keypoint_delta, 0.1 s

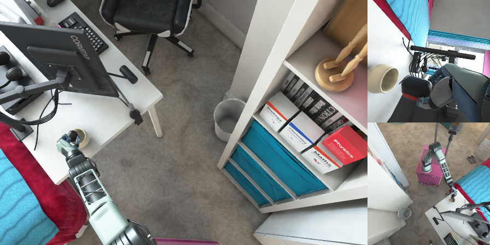R -472 1167 333, 3 56 83, -98 -16 15, 24, tips 13 13 105, 13 62 105, 5 38 52, -9 36 47, -18 35 43. Camera 2072, -2 95 32, 100 2 0

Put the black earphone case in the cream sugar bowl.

R491515514484498502513504496t502526494i503477494m500500500r500500500l501499501
